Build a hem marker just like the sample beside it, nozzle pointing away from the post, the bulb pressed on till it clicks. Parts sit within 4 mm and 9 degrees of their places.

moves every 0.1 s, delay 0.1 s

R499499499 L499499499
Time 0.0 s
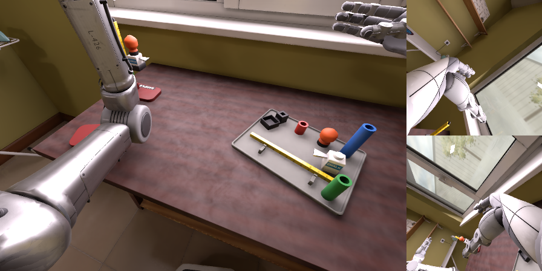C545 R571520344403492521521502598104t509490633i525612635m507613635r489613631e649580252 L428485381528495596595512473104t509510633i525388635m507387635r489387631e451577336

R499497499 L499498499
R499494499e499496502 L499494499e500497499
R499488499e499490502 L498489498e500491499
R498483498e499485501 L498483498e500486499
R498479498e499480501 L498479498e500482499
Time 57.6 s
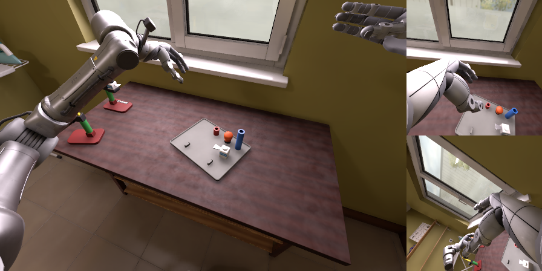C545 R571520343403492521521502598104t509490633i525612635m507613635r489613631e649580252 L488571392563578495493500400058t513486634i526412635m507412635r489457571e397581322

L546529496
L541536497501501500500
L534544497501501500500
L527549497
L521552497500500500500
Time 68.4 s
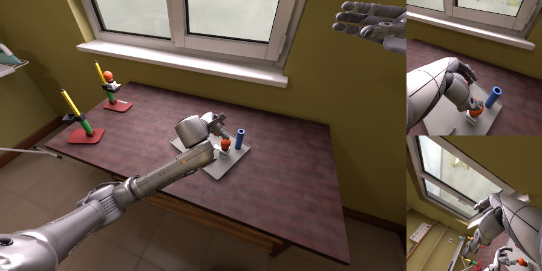C545 R571520344403492521521502598104t509490633i525612635m507613635r489613631e649580252 L521622376567572520528500404053t513484634i525415635m507415636r489456571e427627299

L499506501
L499507499
L499510500
L499513500
L499515500
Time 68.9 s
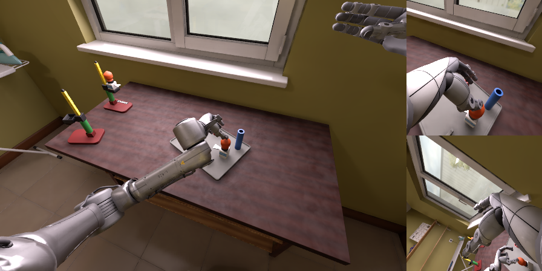C545 R571520344403492521521502598104t509490633i525612635m507613635r489613631e649580253 L520623378569570520528500404051t513482634i525415635m507415636r489456571e427628299

L499517500
L499519501
Lt499504501
L499519502
Lt499505501
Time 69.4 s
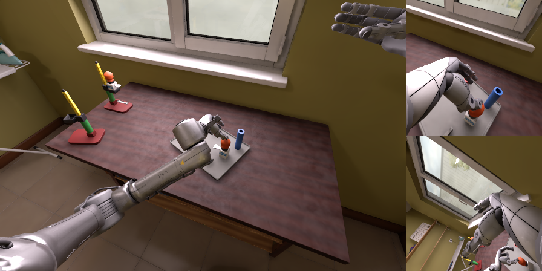C545 R571520344403492521521502598104t509490633i525612635m507613635r489613631e649580254 L521624378570569519528498404050t514481633i525415635m507415636r489456571e427628299

hold
L499519501t499506501
L499521501t499506502
L499523501e498505493
Lt499507502
hold
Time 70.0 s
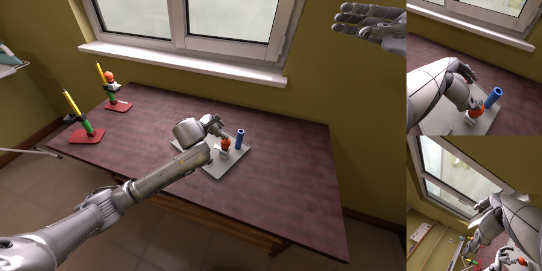C545 R571520344403492521521502598104t509490633i525612635m507613635r489613631e649580254 L521624378570569518527497404050t513481634i525415635m507415636r489456571e426628300

hold
L499519502t498509501
L499514502t498510501
L499509502
L499504501t498510501
L500496499
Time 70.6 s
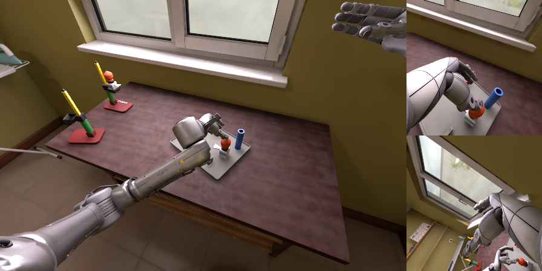C545 R571520344403492521521502598104t509490633i525612635m507613635r489613631e649580253 L520623378569570518528497404053t513484634i525415635m507415636r489456571e426627300

L500490498t499507501
L500490498t499504500
Lt501495499
L499498498t501493499
Lt501494499
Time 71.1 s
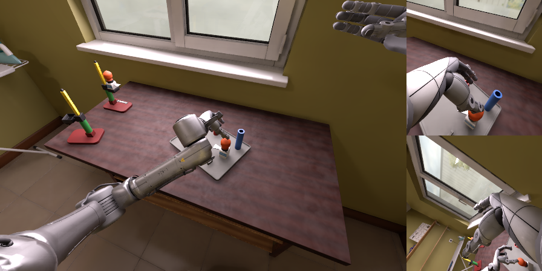C545 R571519344403492521521502598104t509490633i525612635m507613635r489613631e649579252 L520620377568571520528500404057t512488635i525415635m507415636r489456571e427627300

hold
Lt500498500
hold
L499500499
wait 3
L495489492501499497500t500503500i500497500m500497499e496499499
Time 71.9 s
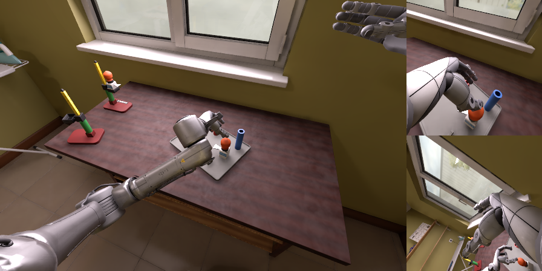C545 R571520344403492521521502598104t509490633i525612635m507613635r489613631e649580252 L520621377568571520528500404052t513483634i525415635m507415636r489456571e427627300

L491481485501499495500
L487490478502499493500
L487507475502499492500m500499500
L489518479502499493500
L493518486
